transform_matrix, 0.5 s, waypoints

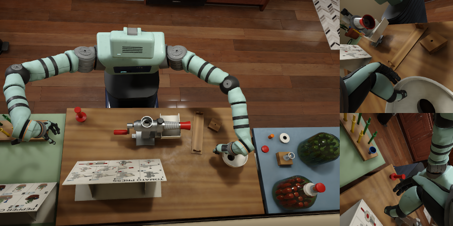R 514 -347 1023, 35 32 -88, -93 5 -36, 39, tips 12 13 104, 18 65 106, 3 65 106. L 593 438 846, 9 28 -96, 30 91 29, 26, tips 13 -20 105, 18 -58 106, 3 -59 105. Base. Camera 895 -32 2173, -37 15 -92, 11 99 12
right matrix: 0.065 -0.933 0.354 0.514 -0.947 0.055 0.318 -0.347 -0.316 -0.355 -0.880 1.023; gripper: 0.039; thumb: 0.012 0.013 0.104; index: 0.018 0.065 0.106; middle: 0.003 0.065 0.106
left matrix: -0.951 0.298 0.087 0.593 0.310 0.909 0.277 0.438 0.003 0.291 -0.957 0.846; gripper: 0.026; thumb: 0.013 -0.020 0.105; index: 0.018 -0.058 0.106; middle: 0.003 -0.059 0.105
base: 0.000 0.000 0.000

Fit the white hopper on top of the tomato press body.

right matrix: 0.061 -0.938 0.343 0.514 -0.950 0.051 0.309 -0.347 -0.307 -0.344 -0.887 1.022; thumb: 0.012 0.014 0.105; index: 0.018 0.064 0.106
left matrix: -0.953 0.293 0.079 0.592 0.303 0.913 0.273 0.438 0.008 0.284 -0.959 0.846; gripper: 0.005; thumb: 0.013 -0.031 0.105; index: 0.018 -0.045 0.106; middle: 0.003 -0.048 0.106
base: 0.000 0.000 0.001
